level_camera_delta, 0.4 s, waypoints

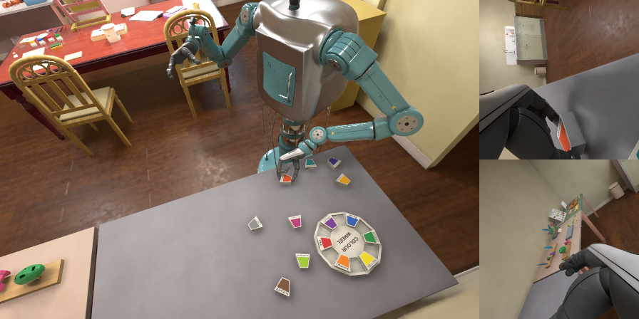R -272 460 825, 29 14 -95, -94 20 -26, 96, tips 15 -12 123, 21 106 124, 4 106 125. L 105 842 534, -19 72 -67, 96 0 -27, 26, tips 15 -17 124, 15 -72 125, 7 -44 73. Base. Camera 867, -9 79 61, 99 11 0

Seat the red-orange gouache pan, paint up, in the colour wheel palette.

L504465486500491500484t501489499i501510499m500500496 B500500500
